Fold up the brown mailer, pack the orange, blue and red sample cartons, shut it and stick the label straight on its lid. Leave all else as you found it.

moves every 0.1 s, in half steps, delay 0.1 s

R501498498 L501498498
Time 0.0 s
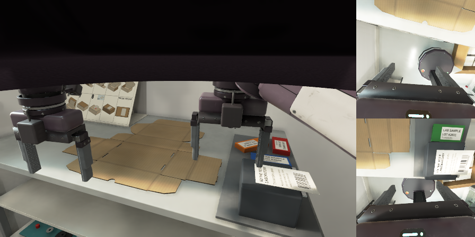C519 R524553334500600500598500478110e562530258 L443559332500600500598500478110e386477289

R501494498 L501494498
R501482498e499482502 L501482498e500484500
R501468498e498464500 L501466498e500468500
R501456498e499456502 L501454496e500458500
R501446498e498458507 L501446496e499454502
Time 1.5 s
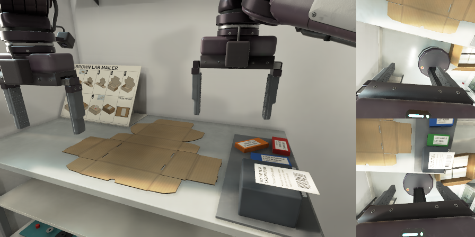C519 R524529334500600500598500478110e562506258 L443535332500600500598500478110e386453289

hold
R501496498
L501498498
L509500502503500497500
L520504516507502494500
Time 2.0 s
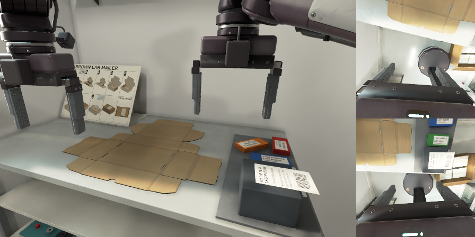C519 R524529334500600500598500478110e562506259 L443535333501600501598499478110e386453289

L532508531512506491500
L547510548517506486500
L558512562522506482500
L565510575526506481500e525558494
L570506586531506482500e533570492
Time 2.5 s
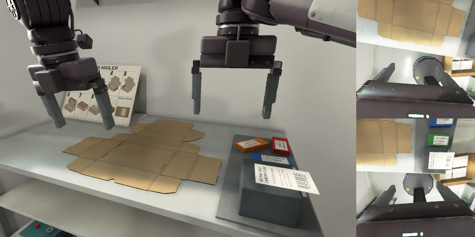C519 R524529334500600500598500478110e562506259 L457539348515597517595490472110e390464288

L571502596535504483500e540570494
L568500601536500487500e546570495
L561498600535496492500e554572495
L555496598534492494500e563572495
L548500589529490499500e571570495
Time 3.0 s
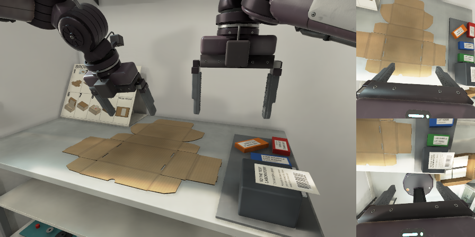C519 R524529334500600500598500478110e562506259 L476540378525584549595490470110e404484287

L542504578522488505500e578566498
L536512563514486507500e584560498
L534518545506488509500e586552498
L536524528500490510500e586542500
L538528513494490510500e587534502
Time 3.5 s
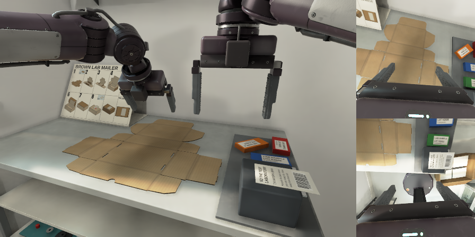C519 R524529334500600500598500478110e562506259 L485544392514581556598498478110e428500287

L543528500488492509500e585528502
L547528489485496508500e579520503
L549526482483500506500e571514503
L546522477483502504500e563508503
L541516476484502502500e552504502
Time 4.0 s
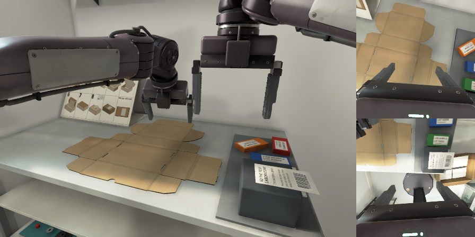C519 R524529334500600500598500478110e562506259 L497552389507590544598501481110e448505286

L536512479488502501500e542502502
L527508483492502500500e530502503
L514502488494502499500e517500504
L505500495e509500504
Le503500503
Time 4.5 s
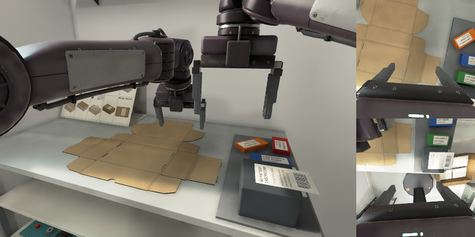C519 R524529334500600500598500478110e562506259 L503554386508593536598500479110e455506286

hold
hold
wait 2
L501496496
hold
hold
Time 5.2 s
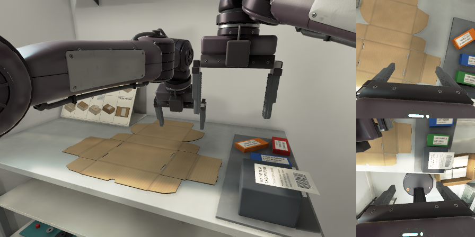C519 R524529334500600500598500478110e562506259 L504554386508593536598500479110e455506286

hold
R527518526514500497500 L500498498500500502460
R553538557528500495500 L500498498500500502460
R564544567530500495500 L501498498500500500460
R564542567530500495487
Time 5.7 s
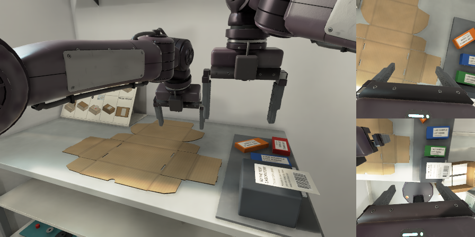C519 R535537346504598518598500478110e569506258 L503554386508593536598500479103e455506287

R565538564527500493500
R568534562521500495464 L500500498500500500460
R571530557516498498500 L500500498500500500460
R572526552510500500460 L500498498502500500460
R573524548506500499465 L500498498502500500460
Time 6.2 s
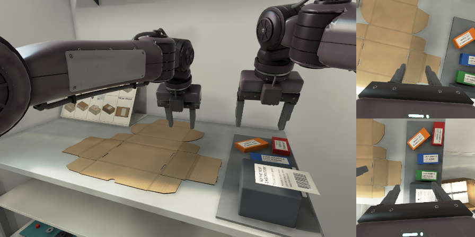C519 R554546363506595532598500479063e575506258 L504554386508593537598500479031e455506286

R573522548506500499460 L500498498500500500461
R573522546506500499469
R573522546506500499460
R573522546506500499500
R566520542
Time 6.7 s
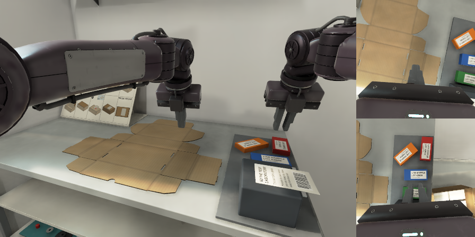C519 R573552375507593536598500479000e574505265 L504554386508593537598500479000e455506286

R541510525
R512502507502500500500
hold
hold
hold
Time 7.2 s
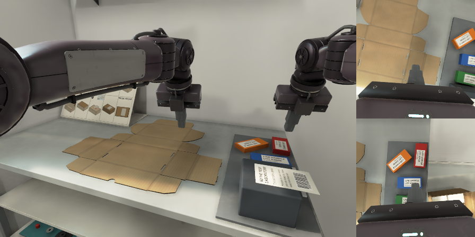C519 R578554378508593537598500479000e574504267 L504554386508593537598500479000e455506286

L500500498
R501498498
L500500498
hold
hold
hold
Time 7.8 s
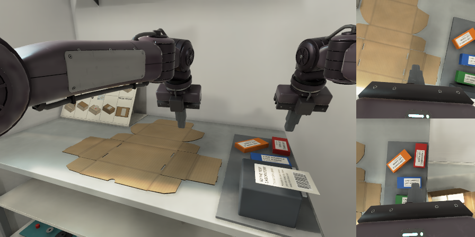C519 R578554378508593537598500479000e575504267 L504554386508593537598500479000e455506286

B501504499
B502511496
R496498499 B503519493
B505527491
B506535489
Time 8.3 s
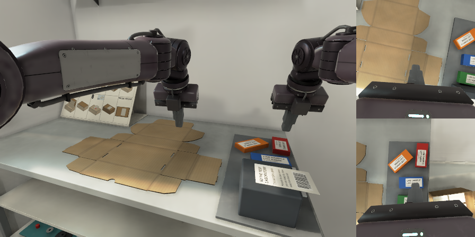C519 R574554380508593537597501477000e568504269 L500554389508593537597500477000e448506290

B507541487
B508546485
B510551483
B511556481
B511559480
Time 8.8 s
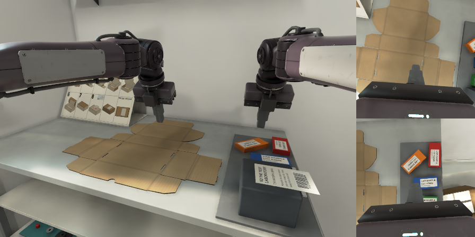C519 R557554386510593536596500471000e544504276 L483554400511593536596500471000e426506305

B511561480
B511562480
B512562479
B512562479
B511561480
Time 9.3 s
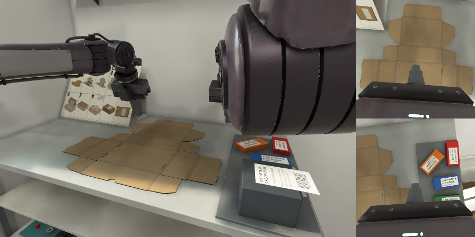C519 R536554397513593535593500463000e515504288 L464554416514593535593500463000e399506326

B510558481
B510554482
B509549483
B508544485
B507539487
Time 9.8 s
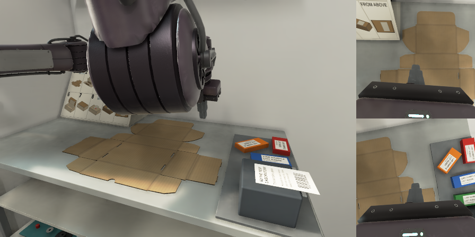C519 R519554407516593534590500457000e490504299 L448554431516593534590500457000e378506345

B506532489
B505525492
B503517494
B502509497
hold
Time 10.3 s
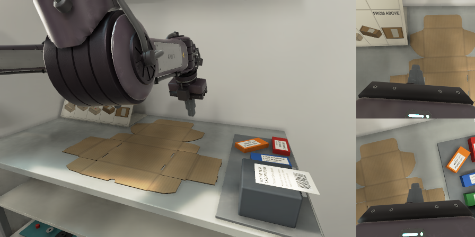C519 R512554411517593533589500455000e480504304 L442554438517593533589500455000e369506354

hold
hold
hold
hold
R498534500 L498536500
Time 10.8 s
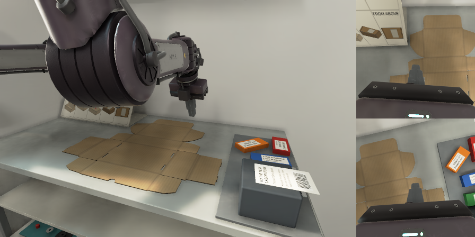C519 R513555411517593534589500455000e481504305 L442555437517593534589500455000e370506354

R500572498 L502570500
R501584498 L504582499
R502580500 L504580499
R501578498 L500576498
R497570497 L498568499
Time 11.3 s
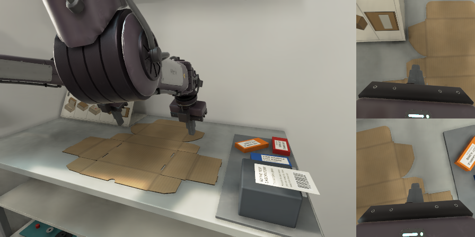C519 R513576411517593533589500455000e482503307 L443576438517593533589500455000e372505355

R497548497 L499548496
R500526498 L499528496
R500510498
hold
hold
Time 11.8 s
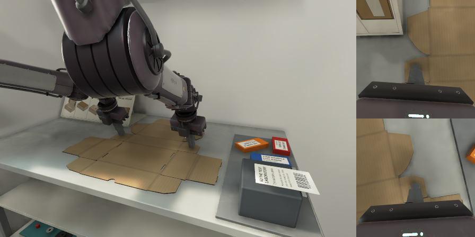C519 R513584411517593533589500455000e482502310 L443584437517593533589500455000e374505356

R498498499 L498500499
hold
R500502498 L500502500
R500506498 L500506498
R500506498 L500508498
R498508499 L500510498
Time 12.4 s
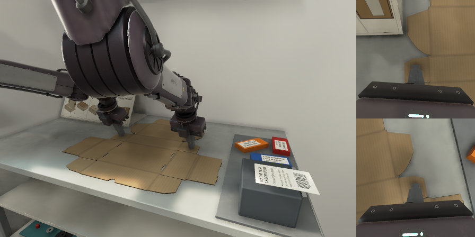C519 R513584411517593534589500455000e482502310 L443584438517593534589500455000e374505357

R500498498 L500498498
hold
hold
hold
hold
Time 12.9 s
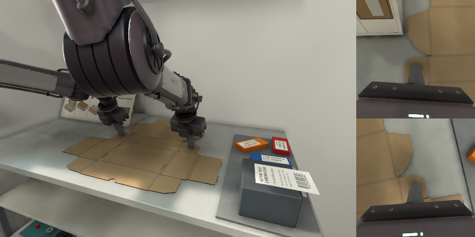C519 R513584411517593533589500455000e482502310 L443584438517593533589500455000e374505357

hold
R500506498500498498500 L500506498500498500500
R495510495 L498512500
R475512483 L492512516
R457512473 L486512534
